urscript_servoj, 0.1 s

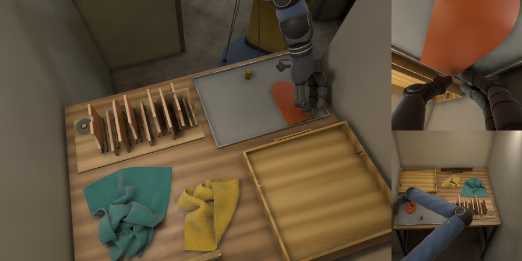R joints 100 6 -106 108 -40 -16 17, 660 350 39, 23 58 -78, -97 21 -14, 18, tips 0 -21 176, 15 20 178, -15 19 178. Torso joints 532. Base. Camera 1184 265 711, -36 -25 -90, -52 85 -3
servoj([1.7494, 0.1112, -1.8446, 1.8852, -0.7045, -0.2751, 0.3018])
rq_move(226)
set_thumb([0.000, -0.021, 0.176])
set_index([0.015, 0.020, 0.178])
set_middle([-0.015, 0.019, 0.178])
set_torso([0.532])
set_base([0.000, 0.000, 0.0000])

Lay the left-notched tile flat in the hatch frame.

servoj([1.7663, 0.1153, -1.8276, 1.8908, -0.7217, -0.2599, 0.3151])
rq_move(251)
set_thumb([0.000, -0.011, 0.172])
set_index([0.015, 0.012, 0.175])
set_middle([-0.015, 0.011, 0.175])
set_base([0.000, 0.000, -0.0002])
